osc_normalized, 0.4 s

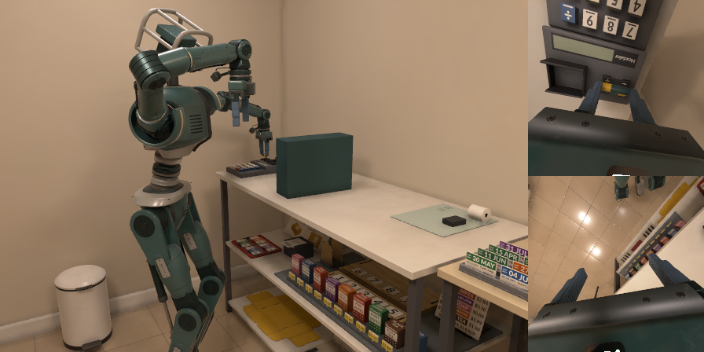R 343 -237 397, 0 0 -100, 0 100 0, 110. L 210 782 91, 0 0 -100, -64 77 0, 48. Base. Camera 681 -1571 562, -19 95 -24, 98 19 -2

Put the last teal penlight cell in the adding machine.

[0.000, 0.000, 0.000, 0.000, 0.000, 0.000, -1.00, 0.003, 0.002, -0.038, 0.000, 0.000, 0.000, 0.29, 0.000, 0.000, 0.000]
